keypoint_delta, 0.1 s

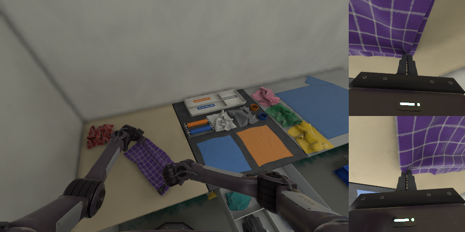R 14 799 287, 13 91 38, -81 -13 57, 2. L -204 800 503, 13 91 38, -81 -13 57, 2. Base. Head 0 49. Camera 1641, 0 75 66, 100 0 0

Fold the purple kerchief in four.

R505508507502502495495500500 L505509507496500501503501496 B500500500
